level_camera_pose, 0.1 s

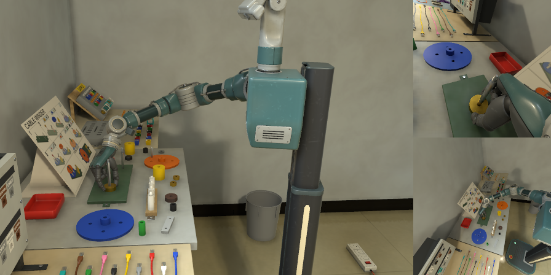R -332 609 1223, 26 94 -22, -64 -1 -77, 23, tips 17 20 124, 16 70 125, 6 45 63, -10 43 56, -22 42 51. Base. Camera 1456, 1 32 95, 100 -3 0
R417652556526594478436499423023t500500500i500500500m500500500r500500500l500500500 B500500500

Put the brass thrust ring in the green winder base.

R417653556526594478436499423008t500518496i502484496l501499500
